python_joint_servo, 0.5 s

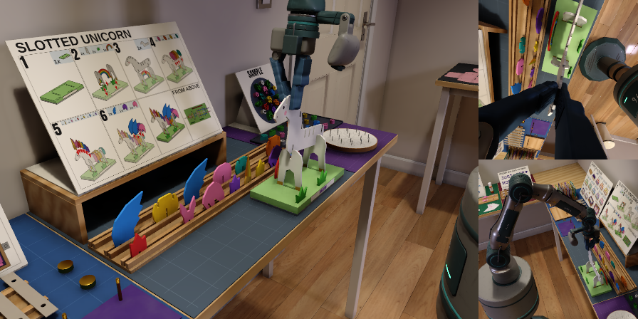R joints 18 24 111 12 48 -106, 509 -118 227, 2 16 -99, -98 18 1, 4. Torso joints 209. Base. Camera 245 666 471, 40 -82 -41, -90 -45 0
arm.servo_j([0.320, 0.415, 1.931, 0.211, 0.832, -1.859])
arm.gripper.move(0.004)
torso.move(0.209)
base.move(0.000, 0.000, 0.000)

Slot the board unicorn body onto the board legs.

arm.servo_j([0.211, 0.431, 1.962, 0.014, 0.752, -1.613])
arm.gripper.move(0.000)
